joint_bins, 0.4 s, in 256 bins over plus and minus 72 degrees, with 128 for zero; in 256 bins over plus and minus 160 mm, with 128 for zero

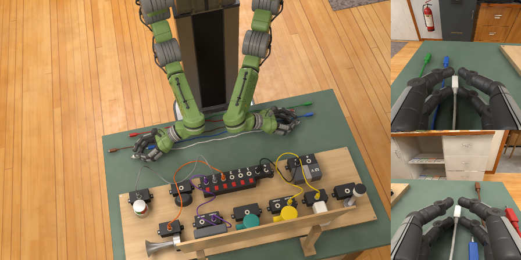R joints -8 -30 61 53 80 108 -28, 433 -380 27, 10 -91 -41, -99 -10 0, 6, tips 18 -11 147, 18 11 147, -18 13 146, -18 -12 147. L joints -29 -12 62 28 64 145 -34, 432 227 28, -1 91 -41, 100 2 0, 5, tips 18 10 147, 18 -10 147, -18 -13 148, -18 11 147. Torso joints 686. Base. Camera 1218 -197 1496, -49 3 -87, 19 98 -8

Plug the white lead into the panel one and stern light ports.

128 128 128 128 128 128 128 1 128 133 126 128 121 126 128 121 126 128 136 126 128 128 128 128 128 128 128 0 128 123 128 128 134 128 128 128 128 128 128 128 128 128 128 128
